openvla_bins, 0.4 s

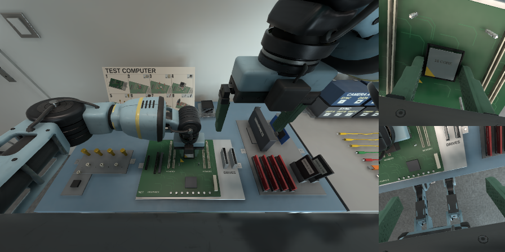R 120 -3 253, 0 64 77, 100 0 0, 110. L -1 119 545, 0 65 76, 100 0 0, 48. Base. Head 0 50. Camera 525, 0 -64 -77

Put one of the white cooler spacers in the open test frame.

128 128 128 128 128 128 255 124 118 115 128 128 128 108 128 128 128 128 128
